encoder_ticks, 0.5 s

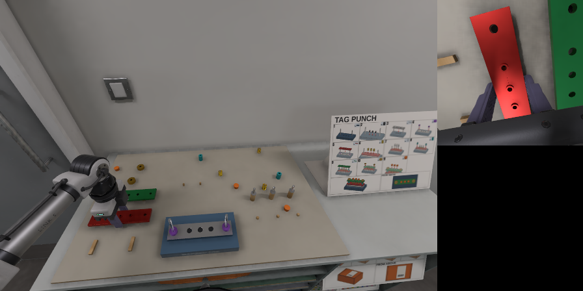R joints -95 88 90 113 -88 -92 73, 596 285 907, -1 0 -100, 100 0 -1, 44. Torso joints 657. Base. Head -5 39. Camera 255 -7 1460, 78 -7 -63, -8 -100 0
969,3045,3067,3328,1042,1003,2873,44,657,0,0,2048,1993,2491

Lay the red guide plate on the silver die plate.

968,3082,3021,3382,987,977,2818,34,657,0,0,2048,1993,2491
